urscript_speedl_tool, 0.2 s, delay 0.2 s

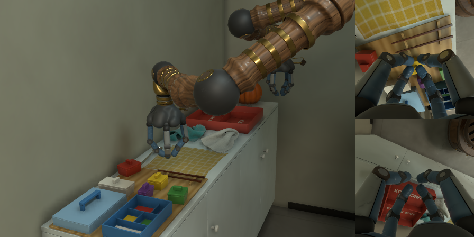R 480 457 1863, 0 100 0, -74 0 -68, 23, tips 0 -24 176, 19 0 175, 0 19 175, -19 0 175. L -56 516 1279, 0 100 0, 100 0 4, 17, tips 0 21 177, 15 0 175, 0 -16 175, -16 0 176. Base. Camera 1391, -1 29 96, 100 4 0

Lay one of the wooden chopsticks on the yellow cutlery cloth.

speedl(in_tool([-0.033, 0.074, -0.003, -0.02, 0.03, 0.16]), a=5) # right
rq_move(227) # right
set_thumb([0.000, 0.000, 0.005]) # right
set_index([0.015, 0.000, 0.009]) # right
set_middle([0.000, 0.016, 0.009]) # right
set_ring([-0.016, 0.000, 0.009]) # right
speedl(in_tool([0.008, 0.018, 0.008, 0.00, 0.00, 0.43]), a=5) # left
rq_move(220) # left
set_thumb([0.000, 0.000, 0.000]) # left
set_index([0.000, 0.000, 0.000]) # left
set_middle([0.000, 0.000, 0.000]) # left
set_ring([0.000, 0.000, 0.000]) # left
set_base([0.000, 0.000, 0.00])
